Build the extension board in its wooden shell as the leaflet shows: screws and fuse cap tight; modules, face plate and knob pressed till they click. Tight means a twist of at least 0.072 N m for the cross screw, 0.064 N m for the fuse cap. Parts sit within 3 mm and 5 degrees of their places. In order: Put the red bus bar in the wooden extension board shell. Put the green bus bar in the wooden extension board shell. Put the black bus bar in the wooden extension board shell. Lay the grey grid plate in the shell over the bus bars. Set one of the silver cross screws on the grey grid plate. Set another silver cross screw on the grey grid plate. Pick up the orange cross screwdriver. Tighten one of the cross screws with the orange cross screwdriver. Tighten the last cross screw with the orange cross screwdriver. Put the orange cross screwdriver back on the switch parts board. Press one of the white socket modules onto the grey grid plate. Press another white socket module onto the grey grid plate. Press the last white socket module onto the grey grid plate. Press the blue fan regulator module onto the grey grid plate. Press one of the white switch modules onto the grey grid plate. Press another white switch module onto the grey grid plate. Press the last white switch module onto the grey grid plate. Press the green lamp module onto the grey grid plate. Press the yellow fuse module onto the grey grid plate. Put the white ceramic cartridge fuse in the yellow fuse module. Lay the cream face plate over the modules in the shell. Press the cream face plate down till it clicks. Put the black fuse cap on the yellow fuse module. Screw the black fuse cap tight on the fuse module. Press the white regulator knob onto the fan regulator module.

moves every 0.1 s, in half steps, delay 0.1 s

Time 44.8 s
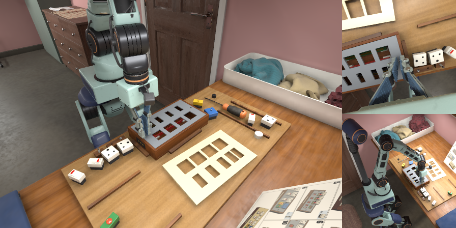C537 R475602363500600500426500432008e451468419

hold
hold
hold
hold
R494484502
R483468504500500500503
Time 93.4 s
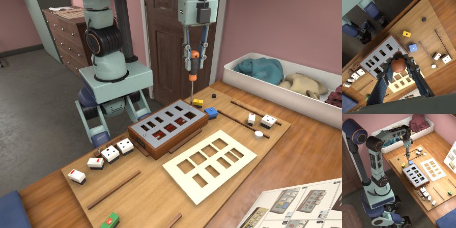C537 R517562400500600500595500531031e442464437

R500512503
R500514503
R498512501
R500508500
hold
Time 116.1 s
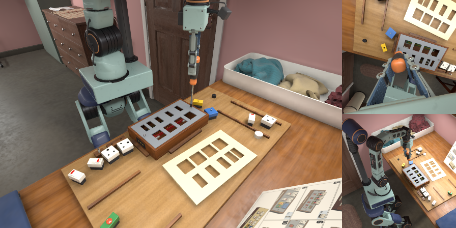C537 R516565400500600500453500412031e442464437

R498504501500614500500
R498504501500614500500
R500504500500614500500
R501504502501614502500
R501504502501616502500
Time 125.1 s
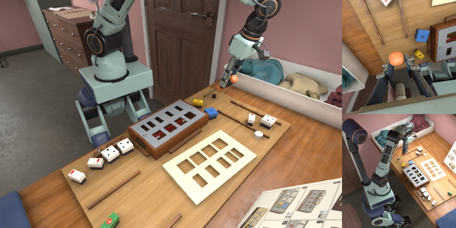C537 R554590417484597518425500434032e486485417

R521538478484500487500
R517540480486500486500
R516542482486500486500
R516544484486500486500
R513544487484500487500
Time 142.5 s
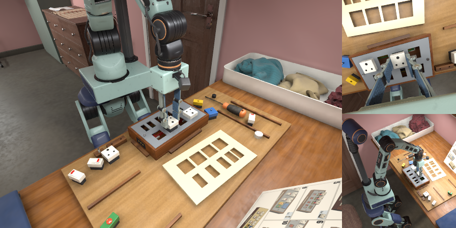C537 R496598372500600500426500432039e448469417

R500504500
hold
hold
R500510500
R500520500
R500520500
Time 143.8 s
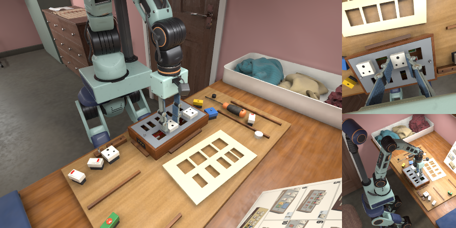C537 R496602372500600500426500432039e450470414

R500500500
hold
hold
R500500500500500500510
R500500500500500500507
hold
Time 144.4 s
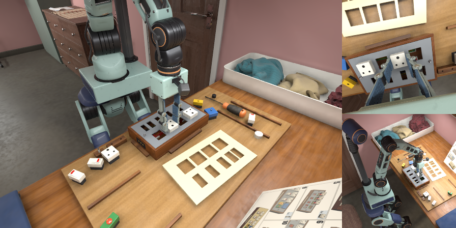C537 R496602372500600500426500432043e450470414

hold
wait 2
R499478498500504500500
R492460496500512500508
R466462484500534500500
R436476470501558502500
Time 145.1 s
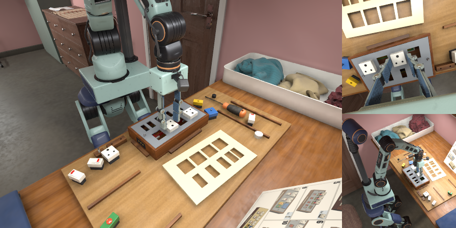C537 R495596371500600500421500438048e447468419

R418488461500570500500
R412496456500576500500
R413500458500576500500
R413500458501576502500
R410502458501576502500
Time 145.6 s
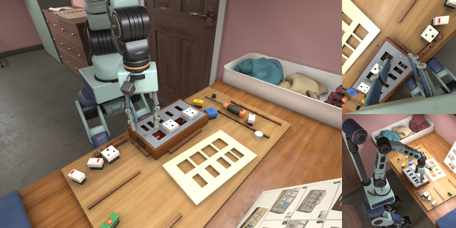C537 R472594360501600500400501503054e441467420

R413506458500576500500
R425516463498568501500
R439524470500558503500
R462528479500542503500
R481526490498528501500
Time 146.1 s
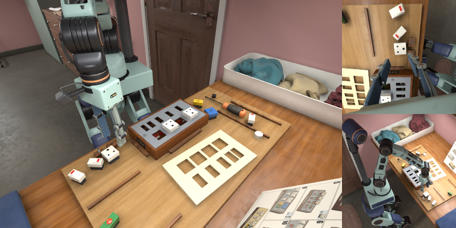C537 R453597351501600501419500559054e440468415

R494514499498512501500
R498504501
hold
R502500499500500500500
R502502499
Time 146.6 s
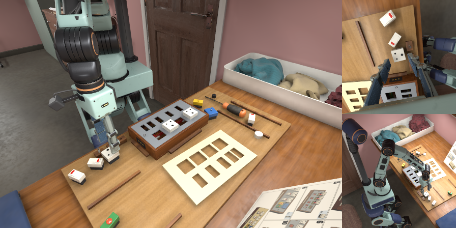C537 R450601350500600501427500569054e440469412

R500510500
R500520500500498500500
R499530498
R500534500e498510476
R500528500
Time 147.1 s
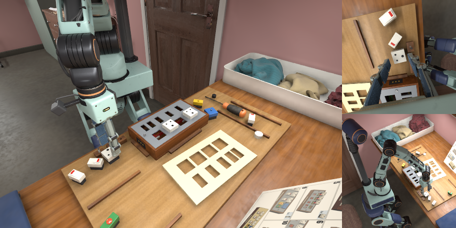C537 R450606350500600501427499568054e441471408

R500518500
R500510500
hold
hold
R500500500500500500460
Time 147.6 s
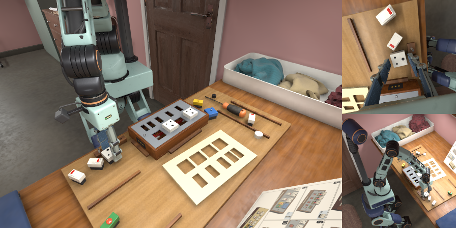C537 R450609350500600501427500568054e441472406

R500500500500500500460
R500500500500500500460
R500500500500500500460
R500500500500500500490
R500500500500500500490
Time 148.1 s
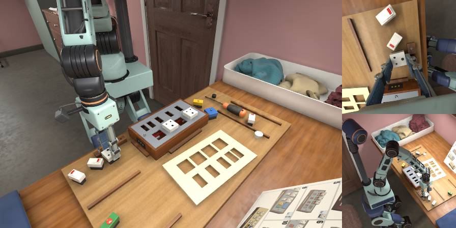C537 R450609350500600501427499568039e441472406

R500500500500500500490
hold
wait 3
R500476500
R500452500500496500500
R501438502500480500500
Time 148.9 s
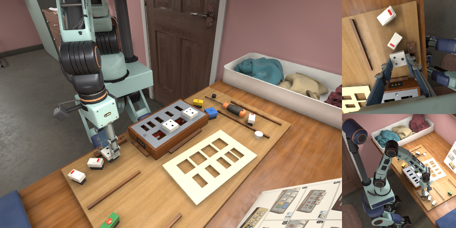C537 R450604350500600500426500567039e440470410

R507434505500462500500
R520442512500442500500
R534456519500430500500
R545472523501424502500
R549484524501422502500
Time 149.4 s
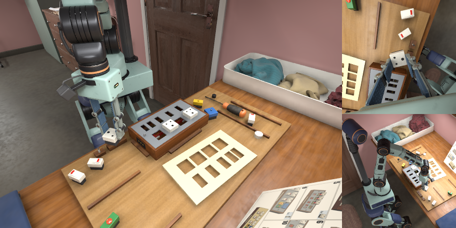C537 R456591353500600500403500525039e438467420

R551492528500424500500
R551496530502424499500
R553498529502424499500
R551500528502424499500
R551500528500424500500
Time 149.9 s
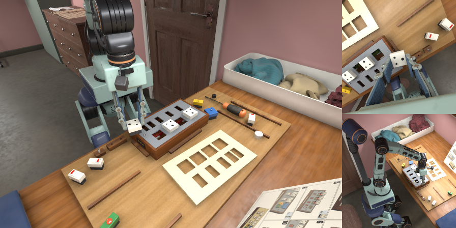C537 R471589361499600500415500447039e440466424

R553500529500424500500
R553500529502424499500
R551500528502424499500
R551500528502424499500
R553500529500424500500
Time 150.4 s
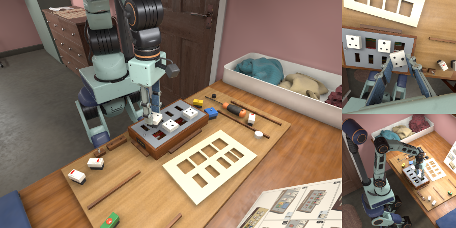C537 R486589369499600501473500404039e442466424

R553500529500424500500
R553502529500424497500
R551504528502424499500
R549506527500426500500
R543512524500434500500
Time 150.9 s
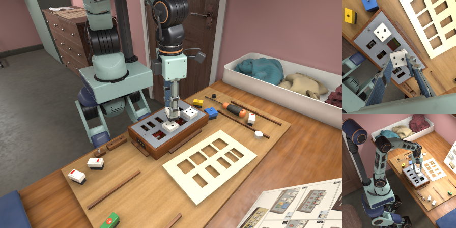C537 R500590377499600500544500410039e446467422

R534518519502444499500
R520524509502464499500e507508474
R507528502499486498500
R500518500
hold
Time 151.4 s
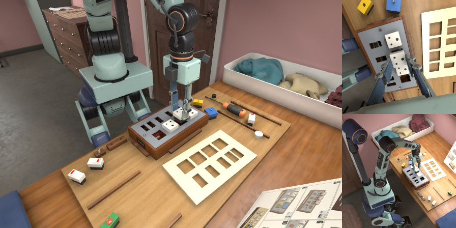C537 R505596380500600500568500426039e448469416

hold
hold
R500506500
R501512502
R501516502
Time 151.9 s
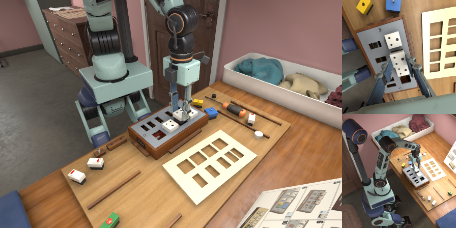C537 R505597380500600500568500426039e449469416

R500516500
R500510500
hold
hold
R500510500
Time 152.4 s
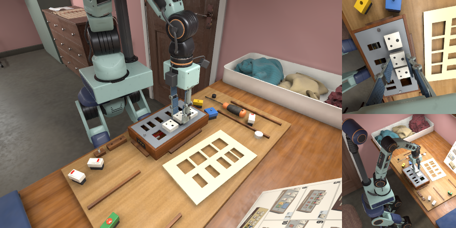C537 R505599380500600500567500426039e449470414

R500520500
R500520500
R500512500
R502514499
R502518499
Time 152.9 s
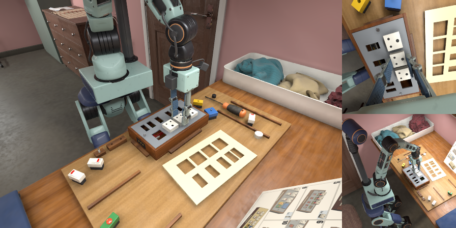C537 R505602380500600500568500426039e451470412

hold
R502516499
R502510499
R500502500
hold
hold
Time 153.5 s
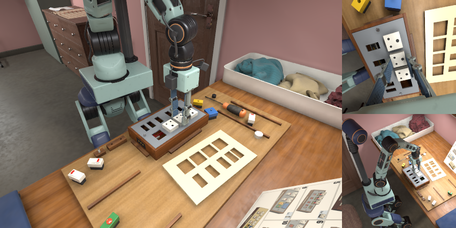C537 R505602380500600500567500426039e450470413

R500500500
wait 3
R500500500500500500510
R500500500500500500507
hold
hold
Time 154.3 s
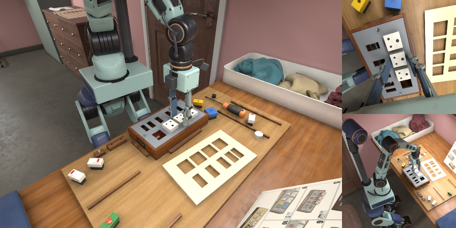C537 R505602380500600500568500426047e450470413

hold
hold
R501480502500496500500
R507460505502488499503
R529462520500466500500
R553478539501444502500
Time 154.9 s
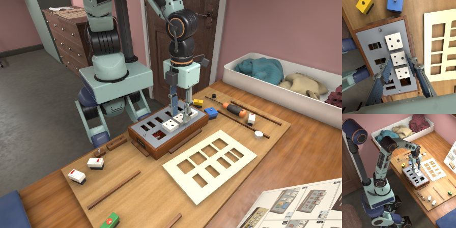C537 R506596381500600500573500431048e449469416

R569490552501430502500
R572496552500426500500
R573500554500426500500
R573504554500426500500
R566510549502432499500
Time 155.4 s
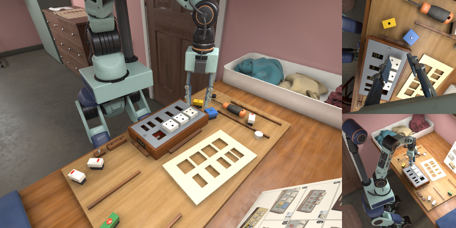C537 R525594395499600500600501493049e458473411

R552516540502444499500
R535520526500458497500
R519520513500474497500
R507512505502488499500
R503504500500496500500
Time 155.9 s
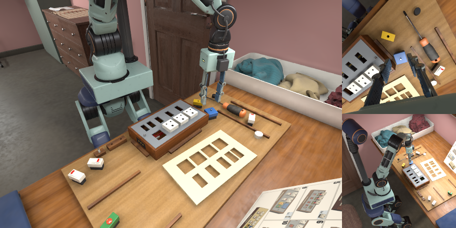C537 R536599403500600500594500534049e464477406

hold
hold
R497512500
R498524501
R500536503
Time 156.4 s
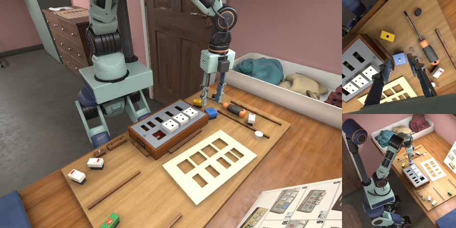C537 R536600403500600500594500534049e465478405

R500542500
R500536500
R500522500
R500510500
hold
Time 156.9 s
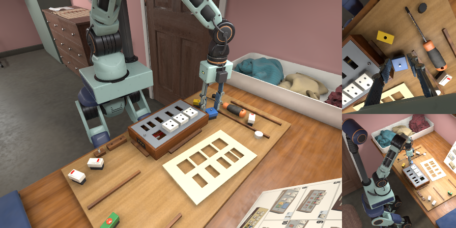C537 R536609403499600500594500534049e469481403

hold
R500498500500500500460
R500500500500500500460
R500500500500500500460
R500500500500500500460
hold
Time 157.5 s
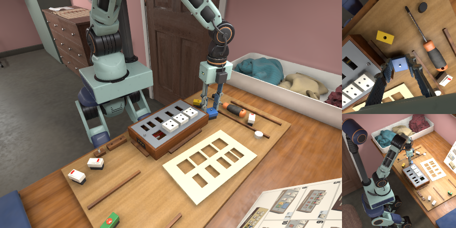C537 R536609403500600500594500534039e469481402

hold
hold
hold
R500478500
R497454500
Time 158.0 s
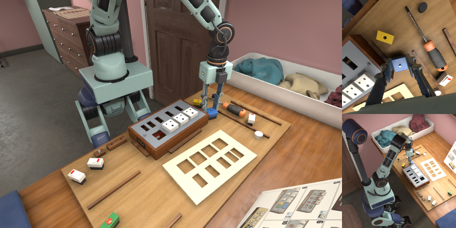C537 R536609403499600500594500534039e468481403

R493428498500508500500
R485416489500520500500
R459430466500538500500
R431458445501552502500
R415482432503558500500
